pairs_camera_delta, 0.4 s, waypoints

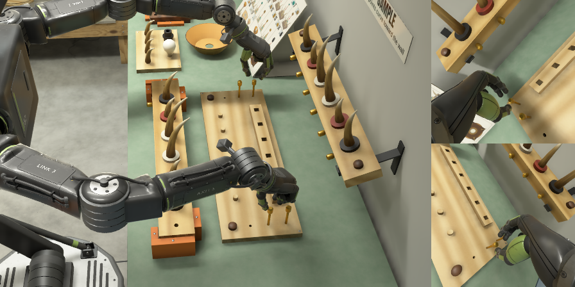R 134 140 1315, -3 73 69, 80 -40 45, 24, tips 15 28 124, 24 66 125, 7 66 125, -10 41 66, -21 39 60. L 121 -215 1689, -3 73 69, -99 -12 9, 24, tips 15 -27 124, 23 -67 125, 6 -66 125, -10 -40 66, -22 -40 59. Base. Camera 1089, 2 -73 -69

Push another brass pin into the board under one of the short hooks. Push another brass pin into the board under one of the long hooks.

R: position x=-3 y=+16 z=+13 rotation rx=+0.0 ry=+0.6 rz=+0.0 grip=+1 thumb thumb_x=+0 thumb_y=+0 thumb_z=+0 index index_x=+0 index_y=+0 index_z=+0 middle middle_x=+0 middle_y=+1 middle_z=+0 ring ring_x=+0 ring_y=+0 ring_z=+0 little little_x=+1 little_y=+0 little_z=-1 | L: position x=-5 y=+16 z=+12 rotation rx=+0.0 ry=+0.0 rz=+0.1 thumb thumb_x=+0 thumb_y=+0 thumb_z=+0 middle middle_x=+0 middle_y=-1 middle_z=+0 ring ring_x=+0 ring_y=+0 ring_z=+0 little little_x=+0 little_y=+0 little_z=+0 | base forward=+0 left=+0 turn_left=+0.0
